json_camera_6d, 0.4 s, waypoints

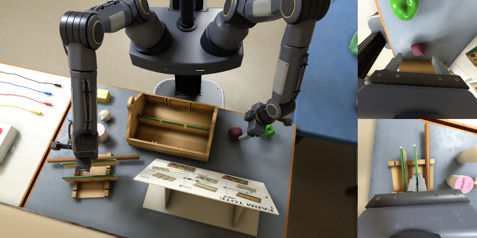R -348 159 1037, -32 43 85, -7 -90 43, 3. L 252 32 1094, -30 32 90, -27 87 -40, 81. Base. Camera 1892, -3 -43 -90
{"right": {"position": [-0.348, 0.159, 1.037], "rotation": [-0.947, -0.078, -0.313, -0.068, -0.900, 0.431], "gripper": 0.003}, "left": {"position": [0.252, 0.032, 1.094], "rotation": [0.915, 0.365, 0.172, -0.273, 0.873, -0.403], "gripper": 0.081}, "base": [0.000, 0.000, 0.000]}

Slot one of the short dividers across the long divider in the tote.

{"right": {"position": [-0.228, 0.094, 1.006], "rotation": [-0.827, 0.282, -0.486, -0.495, -0.776, 0.391], "gripper": 0.000}, "left": {"position": [0.252, 0.032, 1.094], "rotation": [0.915, 0.365, 0.172, -0.273, 0.873, -0.404], "gripper": 0.081}, "base": [0.000, 0.000, 0.000]}
